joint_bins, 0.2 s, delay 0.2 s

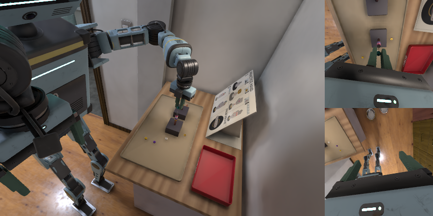R joints 121 42 -74 100 110 -115 64, 416 -221 402, 0 0 -100, 0 -100 0, 110. L joints 118 53 -109 97 98 -82 122, 487 322 180, 0 0 -100, 99 -16 0, 12. Torso joints 498. Base. Camera 655 -287 710, -29 69 -66, 88 46 9

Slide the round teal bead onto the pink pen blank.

128 128 128 128 128 128 128 255 125 128 127 128 126 131 128 22 128 128 128 128
